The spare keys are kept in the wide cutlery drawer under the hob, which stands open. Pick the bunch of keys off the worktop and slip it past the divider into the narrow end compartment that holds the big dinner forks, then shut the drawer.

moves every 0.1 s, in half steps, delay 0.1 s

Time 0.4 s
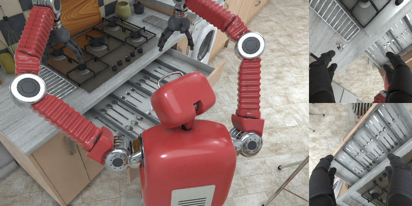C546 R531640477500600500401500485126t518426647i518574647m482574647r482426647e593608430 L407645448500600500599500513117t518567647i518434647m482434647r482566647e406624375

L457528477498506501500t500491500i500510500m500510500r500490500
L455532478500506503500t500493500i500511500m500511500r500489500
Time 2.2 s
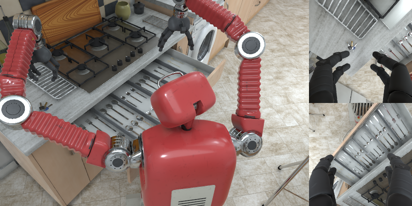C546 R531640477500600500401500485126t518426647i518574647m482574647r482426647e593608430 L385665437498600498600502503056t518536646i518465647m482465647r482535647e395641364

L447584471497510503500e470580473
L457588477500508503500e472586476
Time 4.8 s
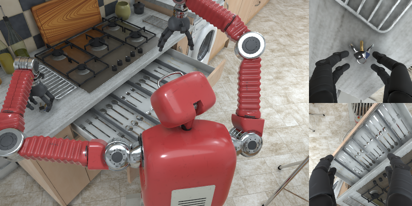C546 R531640477500600500401500485126t518426647i518574647m482574647r482426647e593608430 L374702431494600497600506492056t518536647i518464647m482464647r482536647e387667355

L500508497
L500508497500502500500
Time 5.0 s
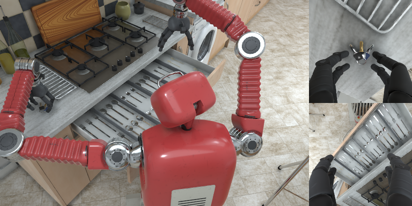C546 R531640477500600500401500485126t518426647i518574647m482574647r482426647e593608430 L374704431494600497600506492056t518536647i518464647m482464647r482536647e387667354

L502508499
L500506500500500500500
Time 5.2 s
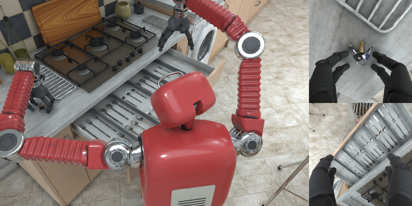C546 R531640477500600500401500485126t518426647i518574647m482574647r482426647e593608430 L374705431494600497599506492056t518536646i518464647m482464647r482536647e387668354

L499508498
L499498498500500500500
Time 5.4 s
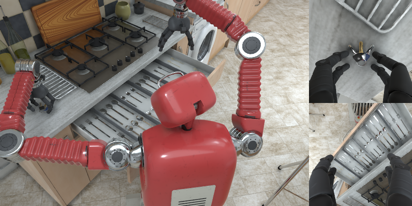C546 R531640477500600500401500485126t518426647i518574647m482574647r482426647e593608430 L374705431495600497600505492055t518535646i518464647m482464647r482536647e387668354

hold
hold
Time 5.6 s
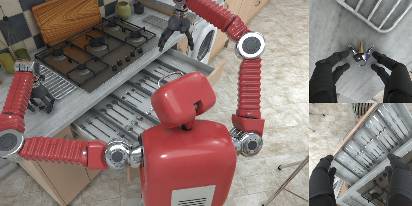C546 R531640477500600500401500485126t518426647i518574647m482574647r482426647e593608430 L374705431495600497600505492056t518536646i518464647m482464647r482536647e387668354

hold
hold
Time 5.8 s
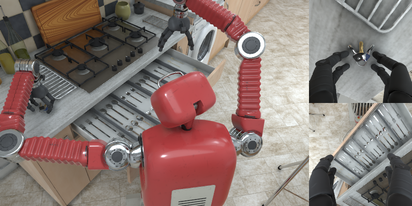C546 R531640477500600500401500485126t518426647i518574647m482574647r482426647e593608430 L374705431495600497600505492056t518536646i518464647m482464647r482536647e387668354

hold
Li500501500m500501500r500499500
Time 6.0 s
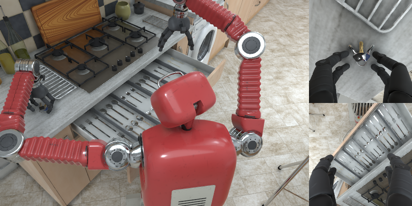C546 R531640477500600500401500485126t518426647i518574647m482574647r482426647e593608430 L374705431495600497600505492056t518536646i518464647m482464647r482536647e387668354

Lt500496500i500504500m500504500r500496500
Lt500495500i500505500m500505500r500495500
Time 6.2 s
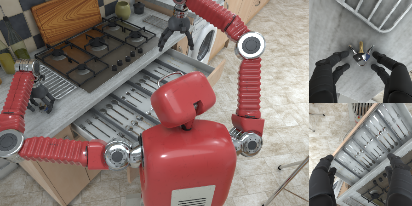C546 R531640477500600500401500485126t518426647i518574647m482574647r482426647e593608430 L374705431495600497600505492055t518536646i518465647m482465647r482535647e387668354

Li500505500m500505500r500495500
Lt500495500i500505500m500505500r500495500
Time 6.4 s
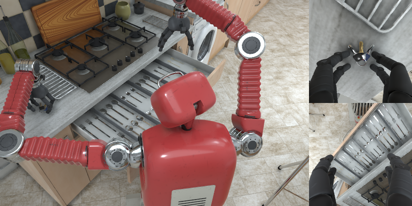C546 R531640477500600500401500485126t518426647i518574647m482574647r482426647e593608430 L374705431495600497600505492048t518533647i518468647m482468647r482532647e387668354

Lt500495500i500506500m500506500r500494500
Lt500495500i500506500m500506500r500494500
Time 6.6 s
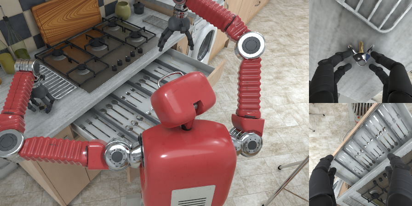C546 R531640477500600500401500485126t518426647i518574647m482574647r482426647e593608430 L374705431495600497600505492043t518530647i518471647m482471647r482529647e387668354

Lt500495500i500506500m500506500r500494500
Lt500495500i500506500m500506500r500494500
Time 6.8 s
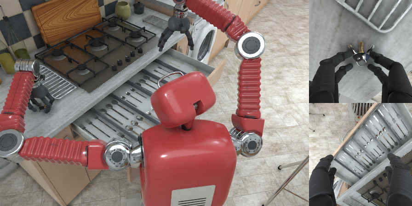C546 R531640477500600500401500485126t518426647i518574647m482574647r482426647e593608430 L374705431494600497600505492037t518528647i518474647m482475647r482525647e387668354

Lt500495500i500506500m500506500r500494500
Lt500495500i500500499m500506500r500494500
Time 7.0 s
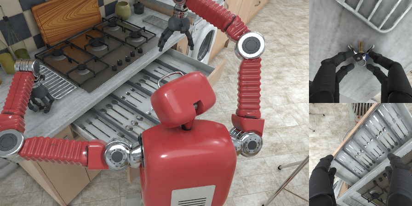C546 R531640477500600500401500485126t518426647i518574647m482574647r482426647e593608430 L374705431494600497600505492034t518526647i518476647m482477647r482523647e387668354

Lt500494500m500506500r500494500
Lt500494500m500506500r500494500
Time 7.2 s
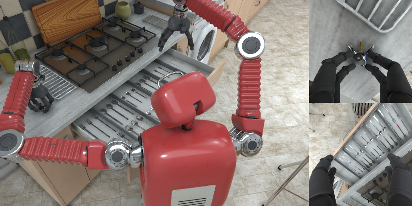C546 R531640477500600500401500485126t518426647i518574647m482574647r482426647e593608430 L374704431494600497600505492032t518523647i518476647m482482647r482519647e387668354

Lt500499500m500506500r500494500
Lm500506499r500494499
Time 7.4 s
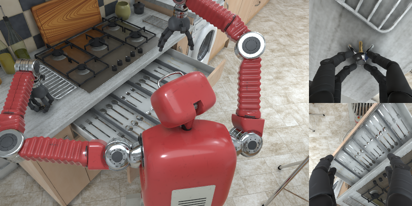C546 R531640477500600500401500485126t518426647i518574647m482574647r482426647e593608430 L374704431494600497600505492031t518522647i518475646m482485647r482516647e387668354

Li500499500m500506499r500499499
Lm500506500
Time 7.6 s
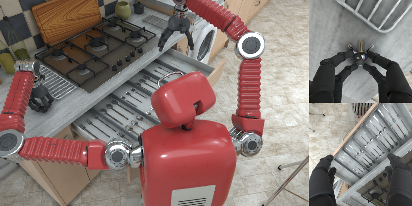C546 R531640477500600500401500485126t518426647i518574647m482574647r482426647e593608430 L374704431494600497600505492031t518522647i518475646m482487647r482514647e387668354

hold
Lt500496498i500504499m500504498r500494498
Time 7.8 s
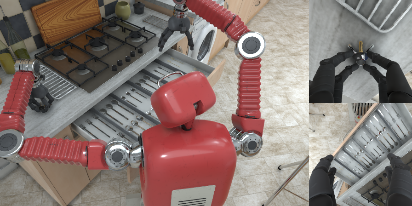C546 R531640477500600500401500485126t518426647i518574647m482574647r482426647e593608430 L374704431494600497600506492032t518522647i518474646m482489647r482515646e387668354

Lt500492498i500510498m500509496r500489497
Lt500491498i500510498m500509495r500489497
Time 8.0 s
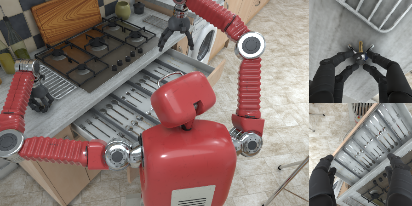C546 R531640477500600500401500485126t518426647i518574647m482574647r482426647e593608430 L374704431494600497599506492031t518522647i518475646m482489647r482513646e387668354

Lt500492498m500510495
Lr500490496
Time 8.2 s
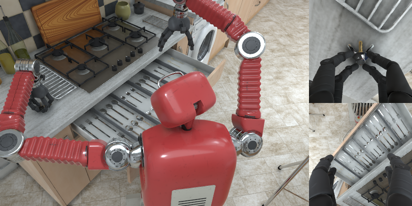C546 R531640477500600500401500485126t518426647i518574647m482574647r482426647e593608430 L374704431494600497600505492030t519521647i518475646m482488647r482513646e387668354

L500496500
L500488500
